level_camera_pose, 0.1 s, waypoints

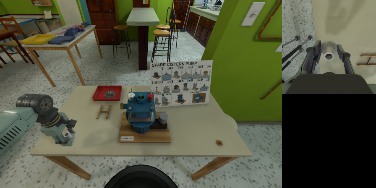R -352 521 246, 0 100 1, 0 -1 100, 48. Base. Head 0 43. Camera 593, 0 68 73, 100 0 0
R412630312500600501500499600048 B500500500 E500500

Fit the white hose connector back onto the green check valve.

R413622312500600500501500600036
